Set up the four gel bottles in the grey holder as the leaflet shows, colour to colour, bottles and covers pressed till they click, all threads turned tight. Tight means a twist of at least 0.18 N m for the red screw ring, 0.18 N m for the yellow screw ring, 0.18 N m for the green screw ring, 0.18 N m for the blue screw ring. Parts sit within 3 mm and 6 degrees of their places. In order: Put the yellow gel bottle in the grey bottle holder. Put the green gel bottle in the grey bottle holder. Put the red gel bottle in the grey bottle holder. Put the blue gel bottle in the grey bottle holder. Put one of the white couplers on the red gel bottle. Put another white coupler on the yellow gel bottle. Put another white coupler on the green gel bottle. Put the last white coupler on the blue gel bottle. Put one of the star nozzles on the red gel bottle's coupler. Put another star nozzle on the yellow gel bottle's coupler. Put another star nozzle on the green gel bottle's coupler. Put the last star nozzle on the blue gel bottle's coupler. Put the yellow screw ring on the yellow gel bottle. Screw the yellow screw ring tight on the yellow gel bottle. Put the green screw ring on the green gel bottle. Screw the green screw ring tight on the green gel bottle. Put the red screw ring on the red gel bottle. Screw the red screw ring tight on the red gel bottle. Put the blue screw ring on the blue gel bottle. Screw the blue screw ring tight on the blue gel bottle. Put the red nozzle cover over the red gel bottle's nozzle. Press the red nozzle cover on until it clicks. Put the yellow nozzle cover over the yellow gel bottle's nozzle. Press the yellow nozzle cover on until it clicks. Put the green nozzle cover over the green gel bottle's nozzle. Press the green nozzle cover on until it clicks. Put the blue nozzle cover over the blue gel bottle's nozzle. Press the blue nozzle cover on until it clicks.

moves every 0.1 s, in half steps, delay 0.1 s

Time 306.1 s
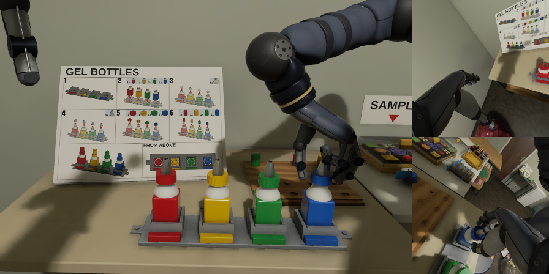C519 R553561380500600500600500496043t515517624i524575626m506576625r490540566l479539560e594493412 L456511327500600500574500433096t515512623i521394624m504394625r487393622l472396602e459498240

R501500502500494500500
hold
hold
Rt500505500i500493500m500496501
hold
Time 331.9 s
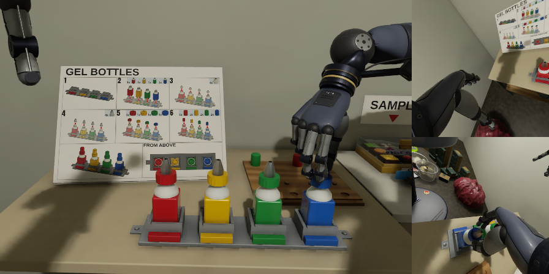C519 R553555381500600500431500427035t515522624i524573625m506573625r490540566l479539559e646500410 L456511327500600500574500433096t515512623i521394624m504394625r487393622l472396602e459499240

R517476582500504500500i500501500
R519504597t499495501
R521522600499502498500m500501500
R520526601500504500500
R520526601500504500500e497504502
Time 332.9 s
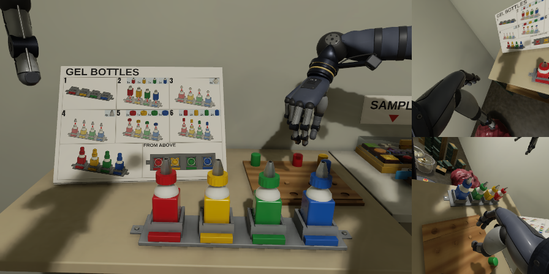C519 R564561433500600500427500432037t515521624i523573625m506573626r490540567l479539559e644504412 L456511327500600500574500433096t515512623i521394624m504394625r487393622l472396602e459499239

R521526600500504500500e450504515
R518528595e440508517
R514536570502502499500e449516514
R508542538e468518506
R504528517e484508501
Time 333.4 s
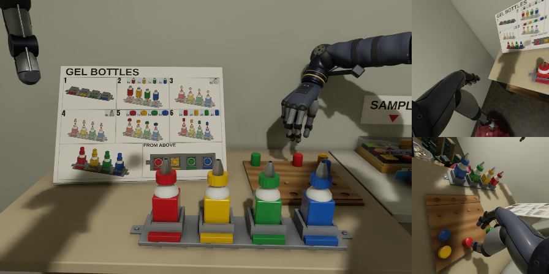C519 R568569456500600499425500433037t515521624i523573625m506573626r490540567l479539559e631507415 L456511327500600500574500433096t515512623i521394624m504394625r487393622l472396602e459498239

R500510504
hold
hold
hold
R500518500
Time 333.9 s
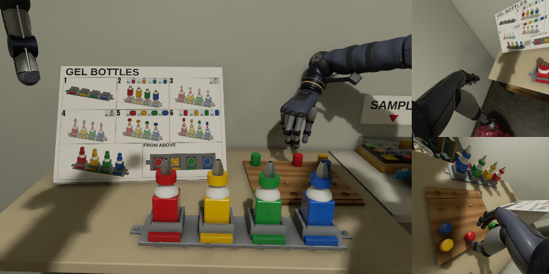C519 R569572457500600500425500433037t515521624i523573625m506573626r490540567l479539559e630508415 L456511327500600500574500433096t515512623i521394624m504394625r487393622l472396602e459499240

R502536499501502502500
R502542499
R502540499500500500500
R498530501
R498520501
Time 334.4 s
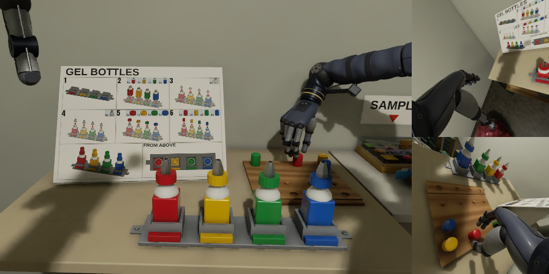C519 R569581457500600500425500434037t515521624i523573625m506573626r490540567l479539559e629512416 L456511327500600500574500433096t515512623i521394624m504394625r487393622l472396602e459499240

R499510498
hold
hold
hold
Rt500504500i500497500m500495500
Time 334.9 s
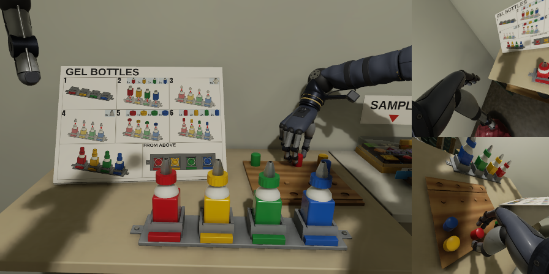C519 R569583457500600500425500434037t515521624i523573625m506573626r490540567l479539559e628513416 L456511327500600500574500433096t515512623i521394624m504394625r487393622l472396602e459499240

Rt500505500i500496500
Ri500496500m500494499
Rt500504500i500496500m500494499
Rt500503500i500496500m500495500
Rt500503500i500496500m500496500
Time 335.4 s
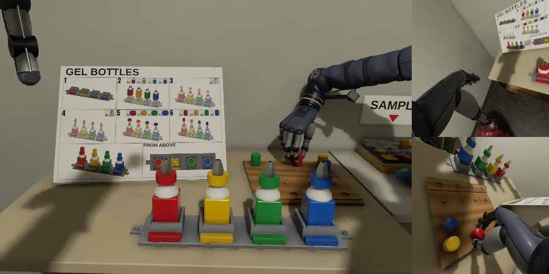C519 R569583457500600500425500434024t515527624i523567625m506564625r490540567l479539559e628513416 L456511327500600500574500433096t515512623i521394624m504394625r487393622l472396602e459499240

Rt500504500i500496500m500496500
Rt500499500i500496500m500501500
Ri500496500m500501500
Rt500505499i500499500m500498499r500500499
Rt501512497i500498499m500495498r500500497l500501499
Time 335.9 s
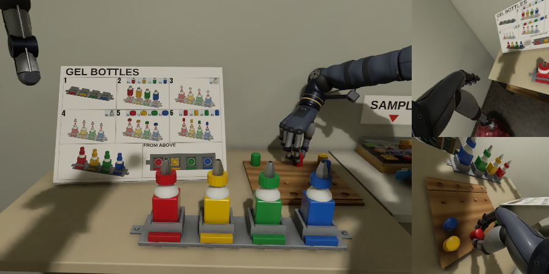C519 R569583457500600500425500434022t515526624i524562626m506564625r490540566l479539559e628513416 L456511327500600500574500433096t515512623i521394624m504394625r487393622l472396602e459499240

Rt501511498l501500497
Rt501510498i499496499m500495499r500500497l501500497
Rr500500497l501500497
Rm500494498r500500497
Rt501510497i499495498r500500497l500500498
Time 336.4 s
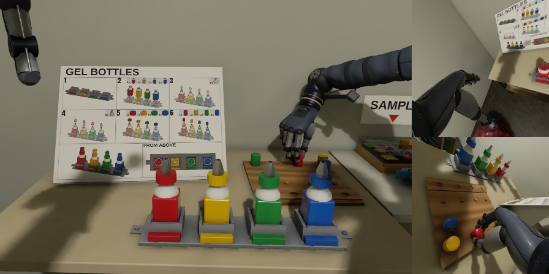C519 R569583457500600500425500434019t515529624i524563626m506563625r490540562l479539555e628513416 L456511327500600500574500433096t515512623i521394624m504394625r487393622l472396602e459499240

Rr500500497l500500498
R500498500t500511497l500500498
R496482498r500501497l500501498
R488466489
R464462466l500501499
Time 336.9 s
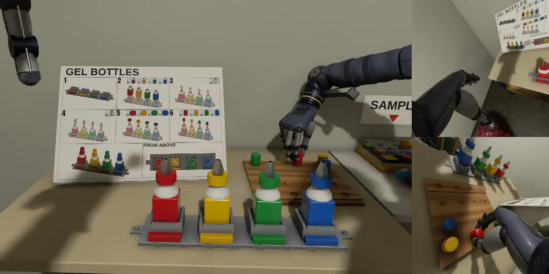C519 R567579456500600500425500434019t515529624i523563625m506563625r490540557l479540552e629511416 L456511327500600500574500433096t515512623i521394624m504394625r487393622l472396602e459499240

R441464445t501512497m500494498r500501499l500501499e504476500
R427464435i499495499e497472499
R425466432r499501499l500501499e489478502
R426468433e484480501
R426466433t501512497i499494498m499493497r500502499
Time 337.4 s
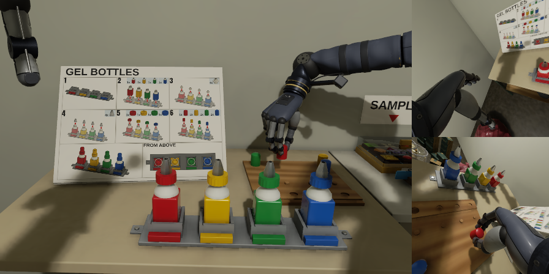C519 R549570439500600501425501434019t516529624i523563625m507563625r490542556l478542551e628505416 L456511327500600500574500433096t515512623i521394624m504394625r487393622l472396602e459499240

R426464433t501513497
R426464433
R426466433e461478502
R426466433e455474500
R426466433e451474498
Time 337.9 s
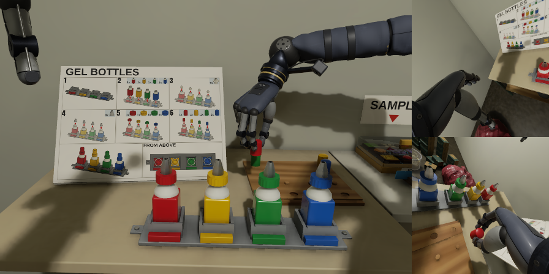C519 R529560421500600500425500434018t516529624i523563625m506562625r490543556l478542551e618499416 L456511327500600500574500433096t515512623i521394624m504394625r487393622l472396602e459498240

R426468433e447478496
R426466433e445476492
R426466433e439476489
R426466433e436476486
R426466433e434476483
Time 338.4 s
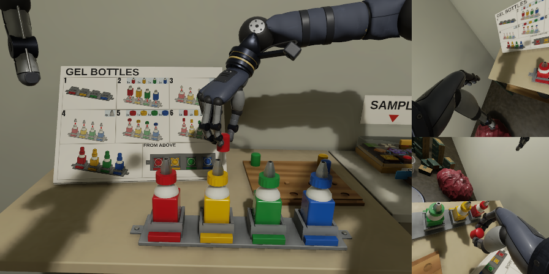C519 R508551403500600500425501434018t516529624i523563625m506562625r490543556l478542551e602492413 L456511327500600500574500433096t515512623i521394624m504394625r487393622l472396602e459499240

R426466433e432478479
R427466435t500513496e432478475
R427468435e431480470
R432474439e435484468
R454498458
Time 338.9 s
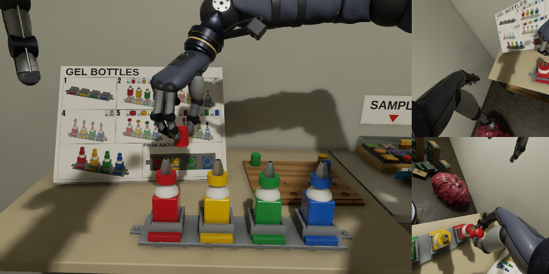C519 R489543385500600500425500434018t515529624i523563625m506562625r490543556l478542551e583487406 L456511327500600500574500433096t515512623i521394624m504394625r487393622l472396602e459499240

R481520481
R495520496
R500510500
hold
hold
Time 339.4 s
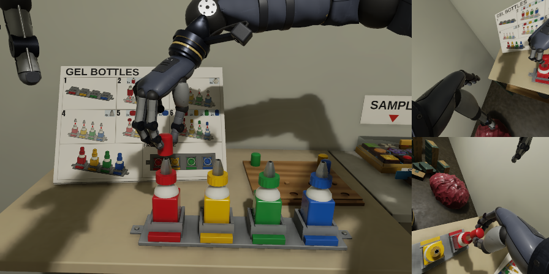C519 R486546382500600500425500434018t515529624i523563625m506562625r490543556l478542551e580488405 L456511327500600500574500433096t515512623i521394624m504394625r487393622l472396602e459499240

hold
hold
hold
R501508502
R501518502
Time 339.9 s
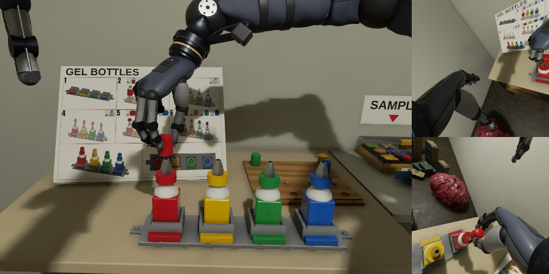C519 R486547382500600500425500434018t515529624i523563625m506562625r490543556l478542551e580489405 L456511327500600500574500433096t515512623i521394624m504394625r487393622l472396602e459499240

R501526502
R501528502
R500526500
R499522498
R501518497
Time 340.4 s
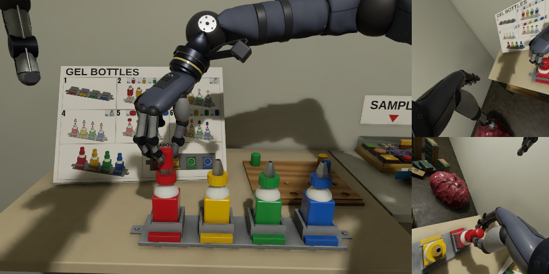C519 R486553383500600500425500434018t515529624i523563625m506562625r490543556l478542551e580493406 L456511327500600500574500433096t515512623i521394624m504394625r487393622l472396602e459499240

R502514499e497500499
hold
Rt499513496m500493497
hold
hold
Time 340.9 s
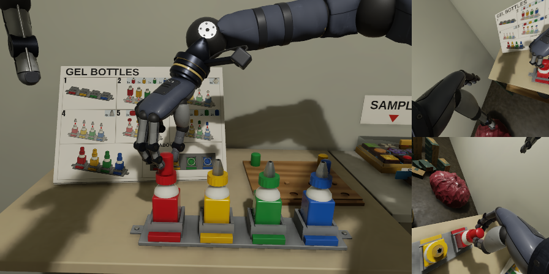C519 R486555382500600500425500434018t515529624i523563625m506562625r490543556l478542551e579492406 L456511327500600500574500433096t515512623i521394624m504394625r487393622l472396602e459499240

Rt500507499i500497500m500496499
Rt501500500i500501500m500500501
Rt501499500i500502500m500501500
Rt500498500i500503500m500503500
Rt500497500i500504500m500504500
Rt500493500i500507500m500509500r500499502l500499501
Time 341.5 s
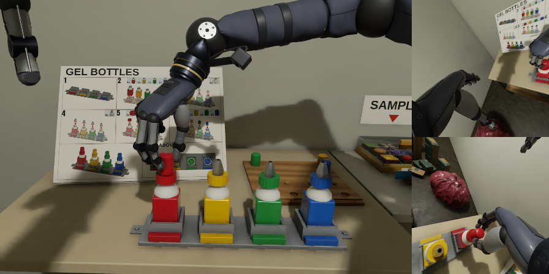C519 R486555383500600500425500434023t515527624i523566625m506565625r490543556l478542551e579493406 L456511327500600500574500433096t515512623i521394624m504394625r487393622l472396602e459499240

Ri500506500r500496503l501498505
Ri500504500r500499505l500499504
Ri500502500r500499503l501498504
Rm501501500r499501505l501499504
R500492500l501499504
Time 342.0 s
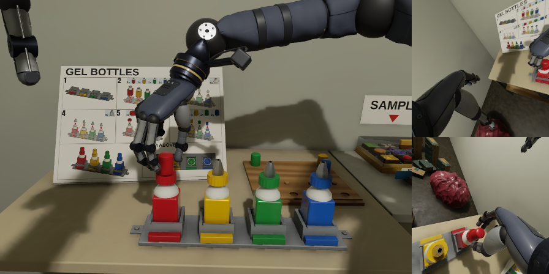C519 R486555383500600500425500434037t515520624i524573625m506573625r490541561l479539556e579493406 L456511327500600500574500433096t515512623i521394624m504394625r487393622l472396602e459499240

R500480500r500501503
R501472502r500500502
R501470502
R501478502
R500490500r500499501
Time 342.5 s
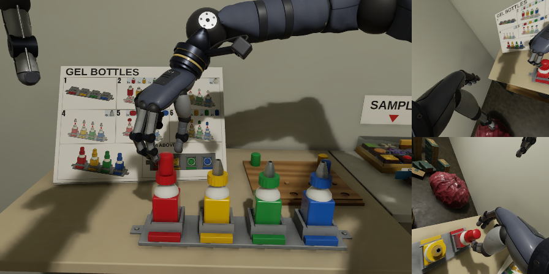C519 R486549383500600500425500434038t515520624i524573625m507574625r490541565l479539559e580490406 L456511327500600500574500433096t515512623i521394624m504394625r487393622l472396602e459499240

hold
hold
R500500500t500504500i500497500m500496500
Rt500505500i500496500m500495500
Ri500496500m500495500
Rt500504500i500496500m500495500
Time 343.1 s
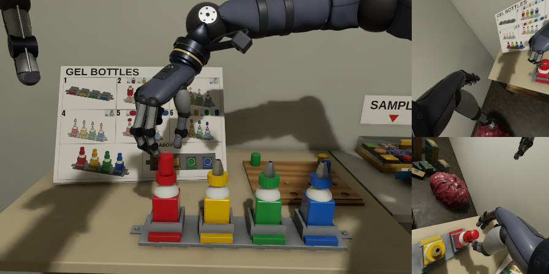C519 R486549383500600500425500434031t515524624i524570625m507570625r490540566l479539559e580490406 L456511327500600500574500433096t515512623i521394624m504394625r487393622l472396602e459499240

Rt500504500i500496500m500495500
Rt500504500i500496500m500495500
Rt500504500i500496500m500495500
Rt500504500i500496500m500495500
Rt500504500i500496500m500495500
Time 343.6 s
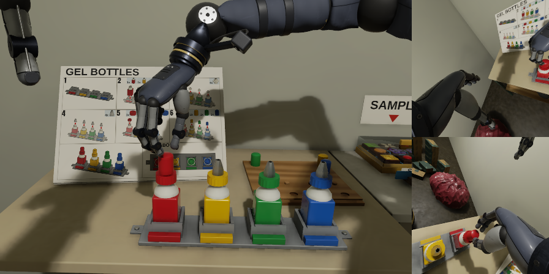C519 R486549383500600500425500434018t515530624i524564625m507562625r490540566l479539559e580490406 L456511327500600500574500433096t515512623i521394624m504394625r487393622l472396602e459499240

Rt500504500i500496500m500495500
Rt500504500i500495500m500495500
Rt500504500i500495500m500495500
Rt500504500i500495500m500495500
Rt499504500i500495500m500496500
